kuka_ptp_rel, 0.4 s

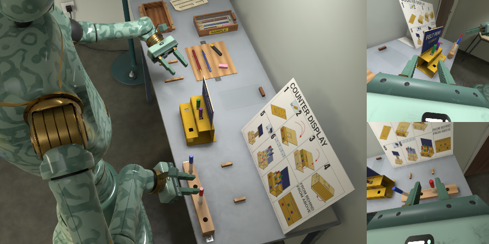R joints -3 57 -58 128 123 79 69, 324 -265 178, 82 -8 -57, -9 -100 1, 36. L joints 11 25 -9 69 130 -82 104, 450 204 169, 34 -91 -25, -94 -35 -1, 50. Torso joints 505. Base. Camera 113 -744 1268, 20 53 -82, 94 -35 0

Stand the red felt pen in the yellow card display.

R: PTP_REL {A1 -0.52, A2 1.13, A3 0.13, A4 0.03, A5 -0.10, A6 -0.76, A7 1.41}
L: PTP_REL {A1 -0.09, A2 0.00, A3 -0.01, A4 0.21, A5 -0.10, A6 0.11, A7 0.06}
